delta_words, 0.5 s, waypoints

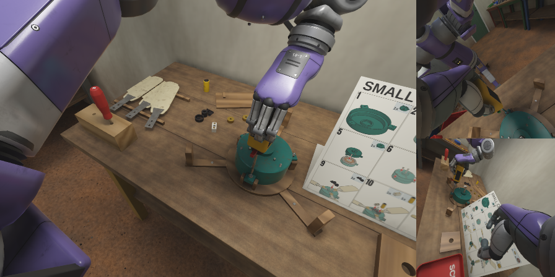R 478 170 55, 0 100 0, -34 0 94, 16, tips 17 25 106, 17 69 108, 6 44 74, -10 40 66. L 104 259 278, 0 100 1, 62 -1 79, 36, tips 15 -20 125, 21 -71 126, 4 -71 125, -12 -67 122. Base. Head 32 47. Camera 492, 0 73 68, 100 0 0

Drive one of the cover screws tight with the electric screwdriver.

R right 0 open 1t500500500i500500500m500500500r500500500 L right 1 up 1 near 3 ccw 62 close 15t501474493i499516495m500509497r500503499 B500500500
